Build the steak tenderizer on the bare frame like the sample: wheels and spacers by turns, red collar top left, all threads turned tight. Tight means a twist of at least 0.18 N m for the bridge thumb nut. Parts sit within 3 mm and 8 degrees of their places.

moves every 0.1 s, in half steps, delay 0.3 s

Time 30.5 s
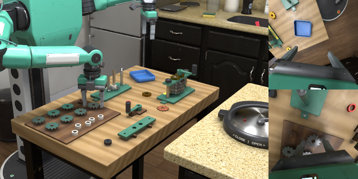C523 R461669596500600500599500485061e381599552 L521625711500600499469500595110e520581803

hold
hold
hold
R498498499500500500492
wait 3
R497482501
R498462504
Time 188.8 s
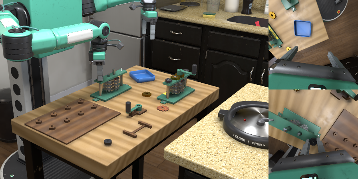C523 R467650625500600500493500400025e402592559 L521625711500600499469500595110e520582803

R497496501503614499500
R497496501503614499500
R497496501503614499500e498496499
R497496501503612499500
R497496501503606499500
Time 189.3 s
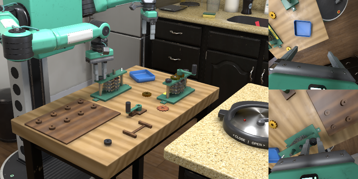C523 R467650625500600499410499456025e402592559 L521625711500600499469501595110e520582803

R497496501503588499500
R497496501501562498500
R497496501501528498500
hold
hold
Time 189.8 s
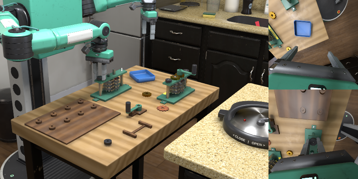C523 R467650625500600500410500543025e402591559 L521625711500600499469500595110e520582803

R497496501501500498514
hold
hold
R496500498500500500500
R496500498500496500500
R498500499500472500500
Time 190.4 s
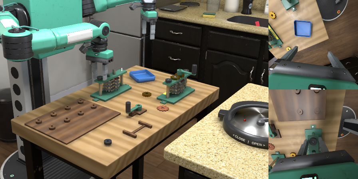C523 R467650625500600500413500550039e402591559 L521625711500600499469501595110e520582803

R498498499500442500500
R497498501500412500500e502498501
R497498501498396499500
R498500499498388499500
R496500498498386499500
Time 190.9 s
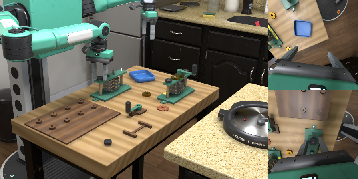C523 R467650625500600500405500531039e402592559 L521625711500600499469500595110e520582803

R498498499500386500500
R497498501500384500500e500496500
R497498501500386500500
R496498498498386499500
R496498498498386499500
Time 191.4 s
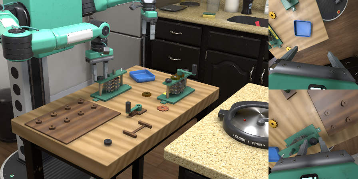C523 R467650625500600500423500437039e402592559 L521625711500600499469500595110e520582803

R498498499500386500500
R497498501500388500500
R497500501501386498500e498498499
R497500501499386497500
R498498499498386499500
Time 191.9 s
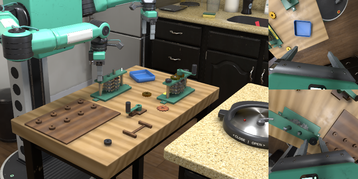C523 R467650625499600500515500401039e402592559 L521625711500600499469501595110e520582803

R496498498498386499500
R498498499500386500500
R498498499500386500500
R497498501498386499500
R496498500498386499500e502496501 Le502502496
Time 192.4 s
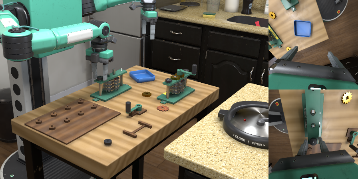C523 R467650625500600500593500463039e402591559 L521625711500600499469500595110e520582803

R496500500498386499500
R498498499500386500500
R498498499500386500500
R498498499498386499500e502494501
R496498498498388499500
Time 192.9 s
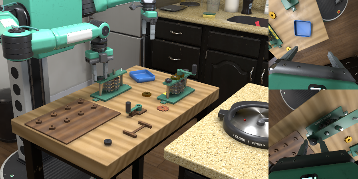C523 R467650625500600500579500561039e402592559 L521625711500600499469501595110e520582803

R497498501498402499500
R497500501500424500500
R498498499500456500500
hold
hold
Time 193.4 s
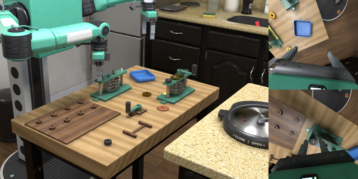C523 R467650625500600500493500600039e402591559 L521625711500600499469500595110e520582803

R496500500500500500481
hold
hold
hold
R497498501500506500500
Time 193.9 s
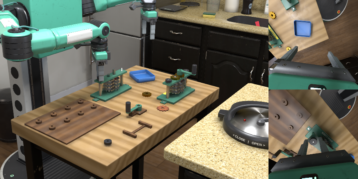C523 R467650625500600500473500596033e402591559 L521625711500600499469501595110e520582803

R497498501500530500493
R497498501500558500504
R498498499500586500500
R498498499500604500500e502498501
R498498499502612501500
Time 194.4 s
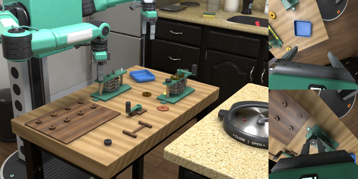C523 R467650625500600500482500598025e402592559 L521625711500600499469500595110e520582803

R498498499502616501500
R498498499502614501500
R498498499503614499500e500496500 Le501500498
R498498499503614499500
R498498499501614498500
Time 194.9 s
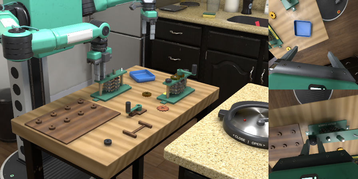C523 R467650625500600500566500575025e402592559 L521625711500600499469501595110e520581803

R498498499501616498500
R498498499503614499500
R496498498503614499500e496500498
R496498498501614498500 Le503508497
R496498498500614500500
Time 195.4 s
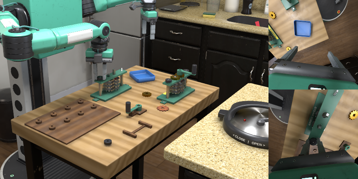C523 R467650625500600500598500480025e402592559 L521625711500600499469501595110e520581803

R496498498500614500500e500496500
R496498500500614500500
R496498500502614501500
R496498500503614499500
R496498500503614499500
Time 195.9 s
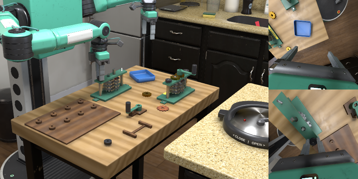C523 R467650625500600500534500406025e402591559 L521625711500600499469501595110e520583803

R496498500503614499500
R496496500502616501500e502500501
R497496501503614499500
R497496501503614499500e500498500
R497496501503612499500
